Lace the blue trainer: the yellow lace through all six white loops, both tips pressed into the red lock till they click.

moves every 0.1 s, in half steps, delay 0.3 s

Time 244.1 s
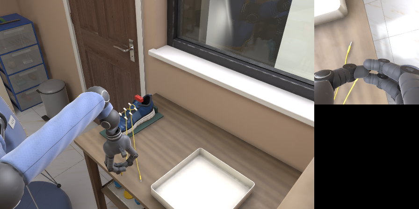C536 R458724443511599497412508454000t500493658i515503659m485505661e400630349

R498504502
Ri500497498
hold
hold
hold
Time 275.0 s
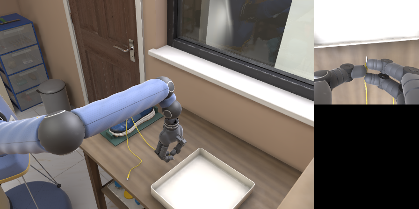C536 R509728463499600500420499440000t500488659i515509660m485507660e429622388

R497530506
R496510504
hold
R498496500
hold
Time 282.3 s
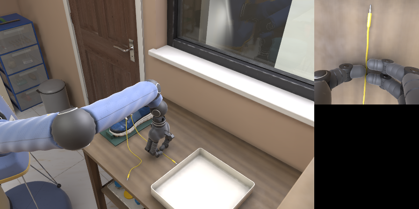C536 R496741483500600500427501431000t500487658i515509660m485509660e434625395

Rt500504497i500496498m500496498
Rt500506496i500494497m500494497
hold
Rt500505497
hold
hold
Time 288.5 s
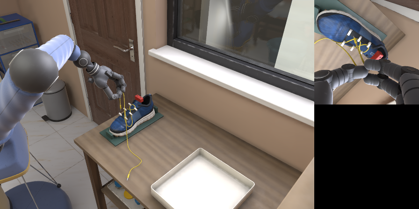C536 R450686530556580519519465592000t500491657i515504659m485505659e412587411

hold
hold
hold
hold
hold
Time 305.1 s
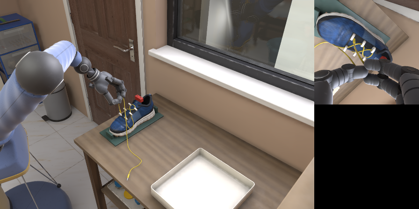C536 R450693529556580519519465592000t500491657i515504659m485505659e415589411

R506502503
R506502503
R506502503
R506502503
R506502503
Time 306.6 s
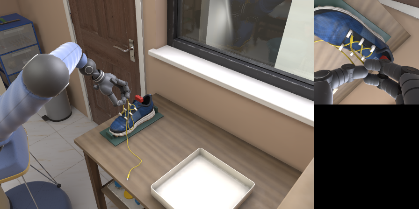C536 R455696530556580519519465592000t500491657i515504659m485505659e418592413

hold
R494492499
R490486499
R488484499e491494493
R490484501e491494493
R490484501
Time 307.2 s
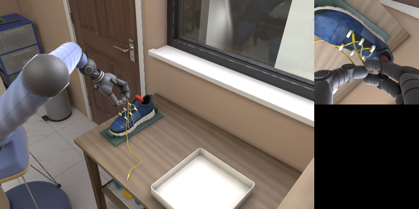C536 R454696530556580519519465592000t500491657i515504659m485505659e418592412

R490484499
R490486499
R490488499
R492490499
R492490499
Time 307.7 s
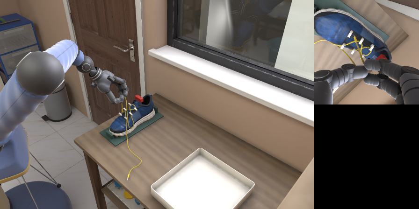C536 R452692530556580519519465592000t500491657i515504659m485505659e415590411

R490488499
R490488499
hold
hold
hold
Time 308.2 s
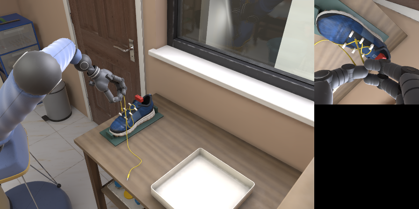C536 R450690529556580519519465592000t500491657i515504659m485505659e414589410

hold
hold
R496500500
R494504499
R492504497
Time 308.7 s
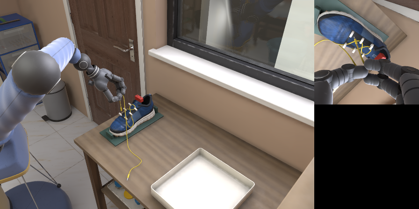C536 R450689529556580519519465592000t500491657i515504659m485505659e413588410

R492504497
R492504497
R492506499
R494504499
R496502500
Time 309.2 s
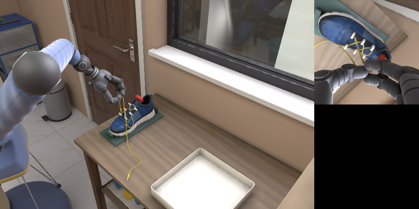C536 R449691528556580519519465592000t500491657i515504659m485505659e414589410

R498500502
R498502502
R498502502
hold
R498500502
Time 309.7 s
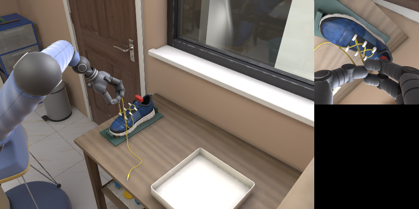C536 R448692528556580519519465592000t500491657i515504659m485505659e414589410

hold
hold
hold
R500500502e500502498
R502504504
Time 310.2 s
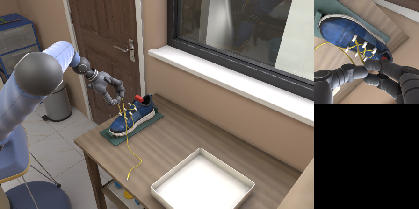C536 R448693528556580519519465592000t500491657i515504659m485505659e415590411

R502504504
R504502504
R504500504
R504502504
R506506505
R507508507
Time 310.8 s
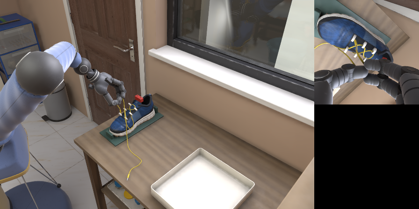C536 R450694529556580519519465592000t500491657i515504659m485505659e415590412

R507508507
R506508505
hold
hold
hold
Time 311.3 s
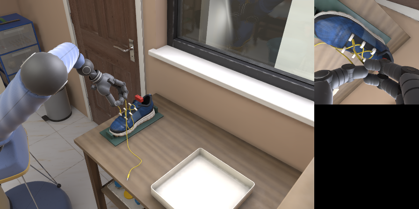C536 R452697530556581519519465592000t500491657i515504659m485505659e417591413

hold
R502496504
R507496509
R509496511
R507494509
R505494507
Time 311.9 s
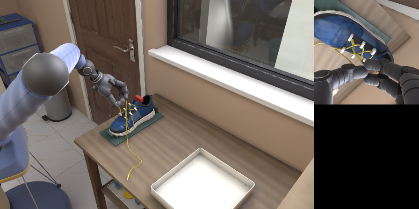C536 R453697531556580519519465592000t500491657i515504659m485505659e418592413

R503494506
R503494506
R504492504e498498498
R502492504
R502492504
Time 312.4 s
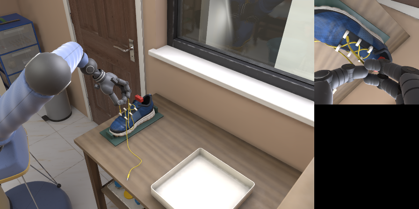C536 R455697533556581519519465592000t500491657i515504659m485505659e419592415

hold
hold
hold
hold
hold
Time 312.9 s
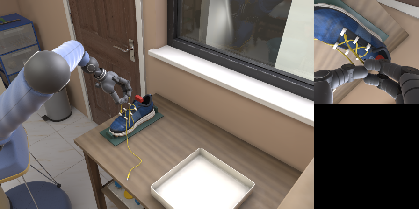C536 R457696534556581519519465592000t500491657i515504659m485505659e418591416

R498498502
hold
hold
hold
hold
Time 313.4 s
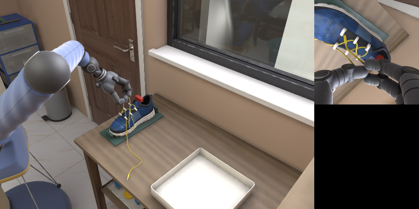C536 R457696534556580519519465592000t500491657i515504659m485505659e418591416

hold
hold
hold
hold
hold
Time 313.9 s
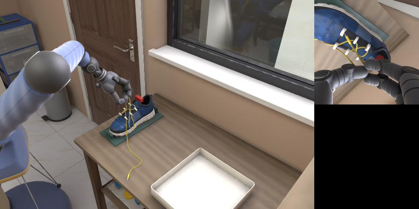C536 R457696534556580519519465592000t500491657i515504659m485505659e418591416

R496498500
R492500495
R487502490
R485504486
R485504486
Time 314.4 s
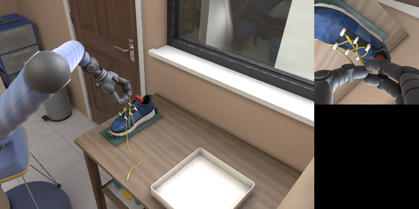C536 R456696533556580519519465592000t500491657i515504659m485505659e418591416

R485504488
R485502490498500502500
R485502492
R485502492
R485502490
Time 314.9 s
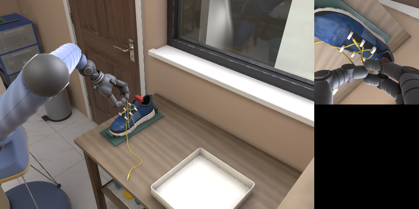C536 R453697530556580519518465592000t500491657i515504659m485505659e418592413

R485500490
R487498492
R487496492e493500487
R487496492e493500487
R489494493e497502488
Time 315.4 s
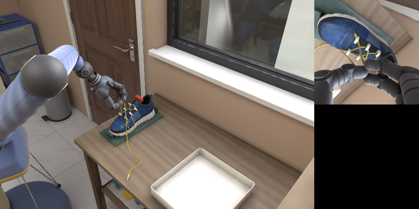C536 R450698527556581519519466592000t500491657i515504659m485505659e417592411

Re501504490
R496498500
hold
hold
R506496499
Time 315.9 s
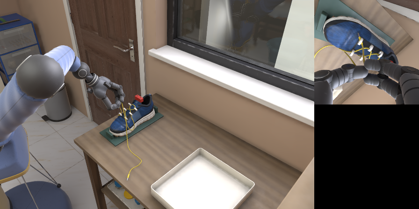C536 R448698525556581519519466592000t500491657i515504659m485505659e416591409

R516498498500500498500
R521500496
R519500496502500498500
R515500494
R515502492
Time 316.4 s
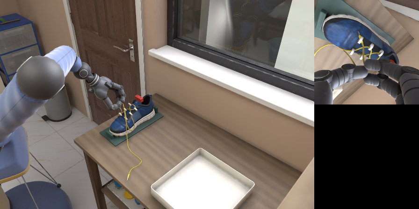C536 R450698525556581519519466592000t500491657i515504659m485505659e416592409

R515504492
R515506492
R511510493
R507514493e505512489
R502516496
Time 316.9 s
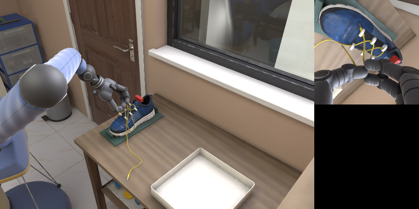C536 R455699523556580519519465592000t500491657i515504659m485505659e418596405

R498514502
R497510510
R498504514
R498502516
R496502516
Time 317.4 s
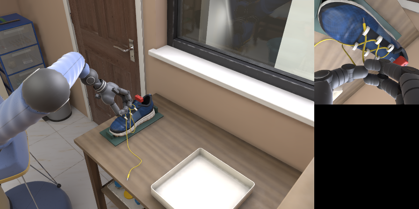C536 R457704521556580519519465592000t500491657i515504659m485505659e420598404

R492502515
R489500511
R491500507
hold
hold
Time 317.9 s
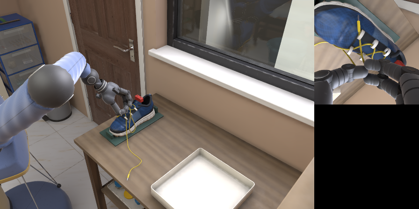C536 R457705525556580519519465592000t500491657i515504659m485505659e422598409

R498496500
hold
hold
hold
hold
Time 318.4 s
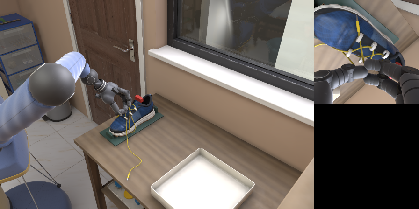C536 R456706526556580519519465592000t500491657i515504659m485505659e422597410

R494500499
R488504497
R486506496498500500500
R488506497
R488506501
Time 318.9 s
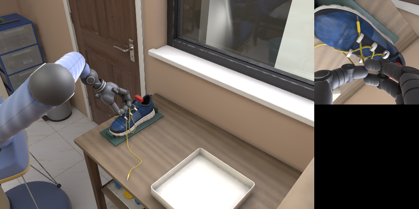C536 R456706526556580519519465592000t500491657i515504659m485505659e422597410

R488508503
R489508505
R491508505e504502502
R491508505e504502502
R493508507e508506503
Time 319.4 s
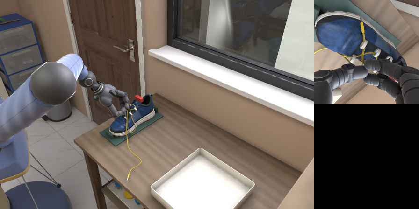C536 R453709525556580519519465592000t500491657i515504659m485505659e422597411

R495504506e508506499
Re505506494
hold
hold
hold
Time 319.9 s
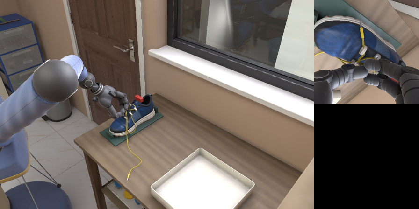C536 R452711526556580519519465592000t500491657i515504659m485505659e423597414

Rt500502498i500500499m500500499
Rt500495500i500507500m500507500
Rt500491501i500512501m500512501
Rt500490503i500512502m500512502
Rt500494501m500507501
hold
Rt500499500i500501500
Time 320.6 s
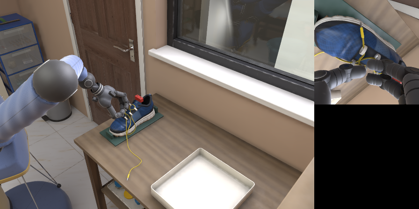C536 R452711526556580519518465592004t500486658i515512659m485512659e423597414

hold
hold
hold
hold
hold
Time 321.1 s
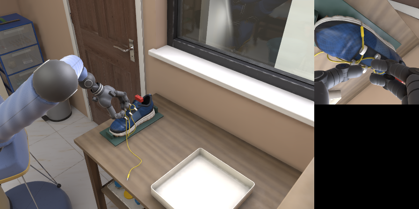C536 R452711526556580519518465592013t500481659i515517660m485517660e423597414

R498486502t500498500i500502500m500502500
R496474502
R496470500
R496474502498500500500
R489490507490508497500e503484547
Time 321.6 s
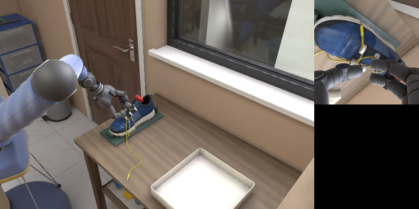C536 R452710526556580519518465592015t500480659i515518660m485518660e423597414

R481508512481516494500e506466609
R476518517477520493500e496456642
R474518515475520491500
R477518511477520489500
R477518511477520489500
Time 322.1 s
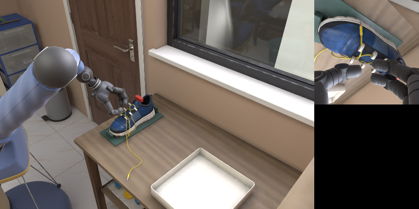C536 R449708528559580507524473593017t500479659i515519660m485519660e421591424

R479520512477518491500e474484646
R478518514477518491500e457480646
R476516513479518488500e443480649
R477516511479516488500e436488644
R479516512479516488500e434500640
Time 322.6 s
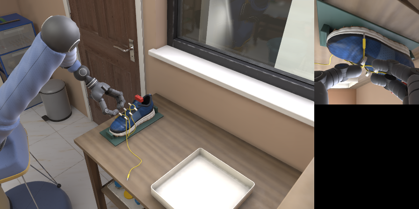C536 R444714530565574480539490591017t500479659i515519660m485519660e416583464

R481518512479516488500e434510638
R481518512479516488500e433518631
R483512510485512490500e449518597
Re479510544
hold
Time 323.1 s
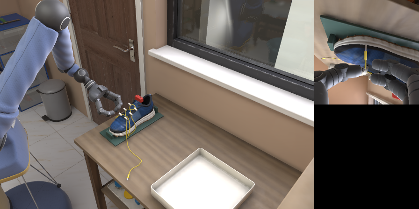C536 R439719532568559456553502585017t500479659i515519660m485519660e398580503

hold
hold
hold
R494518503494500497500t500502500i500499500e479514542
R492538501488500497500m500499500e457526578
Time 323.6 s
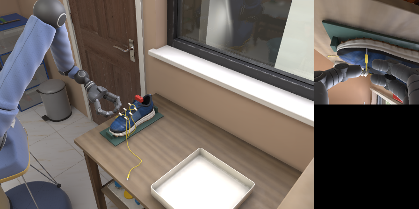C536 R437720533568555451556505583017t500479659i515519660m485519660e391582515

R494536501490500497500e473528563
R502520496494502499500e499522530
R505508492
R500502496500500500500
hold
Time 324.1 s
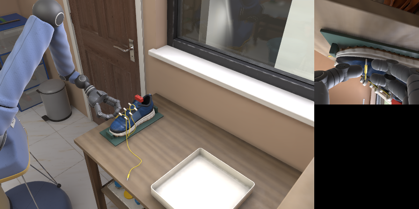C536 R436726533569551448556509582015t500481659i515518660m485518660e385586526

hold
hold
R500498500
R502500498
R502500498
R502500498
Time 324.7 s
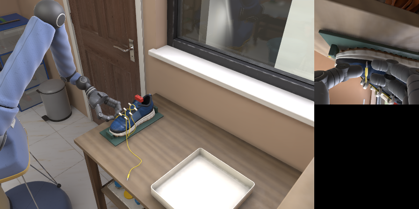C536 R437727532568550447557509582014t500481659i515518660m485518660e386587527

R502500498
R502500498
R502500496
R502500496
R498496502t500499500
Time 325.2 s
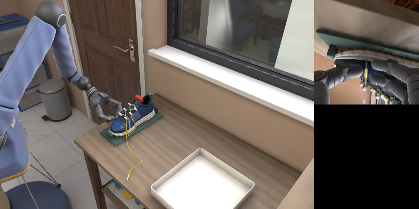C536 R438728532568550447557509582014t500481659i515518660m485518660e387588527

hold
hold
hold
hold
hold
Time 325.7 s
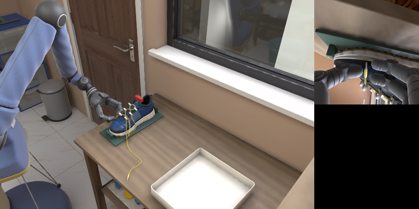C536 R439728531568550447557509582015t500481658i515518660m485518660e387588527

R498498500t500505500i500495500m500495500
hold
R498500500i500495500m500495500
R500500498t500503500i500495499m500495500
Rt500503501i500495500m500495501
Ri500495500
R500498500502500500500t500503501i500496500m500496500
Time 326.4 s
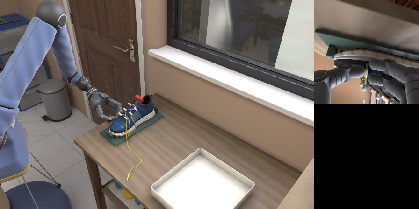C536 R439728531568550447557509582005t500485658i515513660m485513660e387588527

Rt500499499i500499499m500499499
R500500498t500501498m500499498
hold
R498498498500498500500t500503499i500498499m500497499
R496494496501492510500
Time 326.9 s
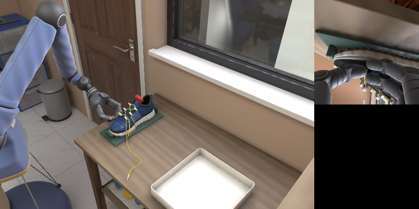C536 R439728531568551447557509582000t500487658i515509660m485509660e387587526

R493488493500484522500t500502500m500498500
R491486489501480526500t500503499i500497499
R491488489501480528500m500497499
R491488491501482526500t500504498i500497499
R489490493502484522500
